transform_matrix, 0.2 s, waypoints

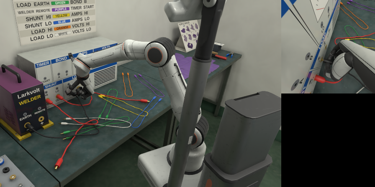R 677 366 43, 29 56 -77, 36 -81 -46, 3, tips 24 48 154, 26 82 156, 9 64 89, -15 61 79, -31 59 72. Base. Camera -485 591 717, 75 -44 -49, -47 -88 8
matrix: 0.887 0.357 0.295 0.677 0.140 -0.814 0.564 0.366 0.441 -0.458 -0.772 0.043; gripper: 0.003; thumb: 0.024 0.048 0.154; index: 0.026 0.082 0.156; middle: 0.009 0.064 0.089; ring: -0.015 0.061 0.079; little: -0.031 0.059 0.072
base: 0.000 0.000 0.000

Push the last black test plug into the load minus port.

matrix: 0.885 0.359 0.295 0.678 0.141 -0.813 0.565 0.367 0.443 -0.458 -0.771 0.044; gripper: 0.000; thumb: 0.028 0.073 0.142; index: 0.031 0.059 0.142; middle: 0.009 0.063 0.089; little: -0.030 0.059 0.072
